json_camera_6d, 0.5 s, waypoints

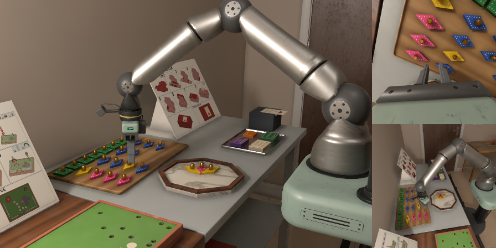R -167 100 1283, -1 96 28, -10 -28 96, 26. Camera 526, 1 -96 -28
{"arm": {"position": [-0.167, 0.100, 1.283], "rotation": [-0.995, 0.018, -0.100, -0.101, -0.277, 0.956], "gripper": 0.026}}

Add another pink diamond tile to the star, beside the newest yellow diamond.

{"arm": {"position": [-0.267, 0.110, 1.273], "rotation": [-0.976, -0.074, 0.202, 0.215, -0.276, 0.937], "gripper": 0.026}}
